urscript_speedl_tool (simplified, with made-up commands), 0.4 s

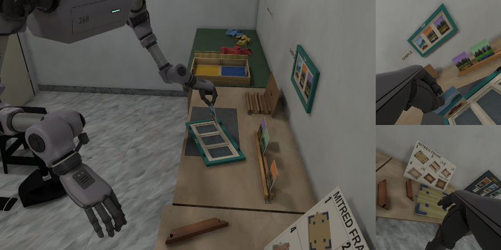R -205 577 527, 0 100 0, 86 0 -52, 96, tips 15 -12 123, 26 105 124, 5 106 125, -16 106 122, -40 102 103. L 111 697 1325, 27 96 7, -94 28 -19, 0, tips 15 -39 124, 21 -53 126, 5 -52 125, -12 -42 56, -28 -39 52. Base. Camera 849, 0 53 85, 100 0 0

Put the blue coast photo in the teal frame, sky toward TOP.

right: speedl(in_tool([0.000, 0.000, 0.000, 0.00, 0.00, 0.00]), a=5)
right: rq_move(0)
right: set_thumb([0.000, 0.000, 0.000])
right: set_index([0.000, 0.000, 0.000])
right: set_middle([0.000, 0.000, 0.000])
right: set_ring([0.000, 0.000, 0.000])
right: set_little([0.000, 0.000, 0.000])
left: speedl(in_tool([0.000, 0.011, 0.034, 0.00, 0.00, 0.00]), a=5)
left: rq_move(255)
left: set_thumb([0.000, 0.000, 0.000])
left: set_index([0.000, 0.000, 0.000])
left: set_middle([0.000, 0.000, 0.000])
left: set_ring([0.000, 0.000, 0.000])
left: set_little([0.000, 0.000, 0.000])
set_base([0.000, 0.000, 0.000])
